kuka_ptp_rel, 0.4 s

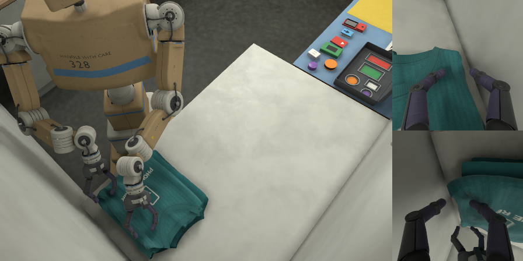R joints 42 3 -49 87 -50 -83 -28, 504 -53 96, 62 3 -78, -49 80 -35, 46, tips 0 -31 146, 0 31 146. L joints 47 -7 -42 52 14 -56 152, 651 89 98, 74 2 -67, 36 -85 38, 47, tips 0 32 146, 0 -31 147. Torso joints 535. Base. Camera 892 306 1163, -49 1 -87, 12 99 -6

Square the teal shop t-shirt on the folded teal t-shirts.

R: PTP_REL {A1 4.27, A2 -0.49, A3 -10.14, A4 -3.38, A5 5.59, A6 -4.78, A7 4.25}
R: GRIP(46.1)
L: PTP_REL {A1 -2.76, A2 -0.41, A3 4.89, A4 -0.10, A5 -1.92, A6 8.69, A7 -1.34}
L: GRIP(46.4)
SET_torso({t1 1.4})
